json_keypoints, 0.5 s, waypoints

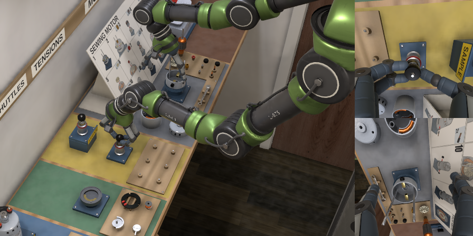R 637 -242 128, 0 0 -100, 100 0 0, 126, tips 0 -75 146, 12 74 147, -12 74 147. L 650 68 66, -1 0 -100, 100 -8 -1, 15, tips 0 17 129, 12 -17 131, -12 -13 130. Camera 64 1217 1441, 23 -67 -70, -92 -39 7
{"right": {"points": [637.7, -242.1, 247.5, 564.3, -242.1, 127.7, 710.4, -242.1, 127.3], "thumb": [0.0, -74.8, 145.6], "index": [11.5, 73.6, 146.7], "middle": [-11.5, 73.6, 146.7]}, "left": {"points": [651.4, 67.5, 186.0, 667.5, 66.7, 65.8, 633.0, 69.4, 66.2], "thumb": [0.0, 16.5, 129.0], "index": [11.5, -17.0, 130.8], "middle": [-11.5, -13.4, 130.2]}}

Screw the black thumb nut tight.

{"right": {"points": [638.5, -242.7, 247.2, 565.1, -242.6, 127.4, 711.2, -242.7, 126.9]}, "left": {"points": [651.3, 67.0, 186.1, 676.0, 65.3, 65.9, 624.9, 69.7, 66.3], "thumb": [0.0, 24.7, 129.3], "index": [11.5, -23.5, 130.9], "middle": [-11.5, -24.1, 130.2]}}
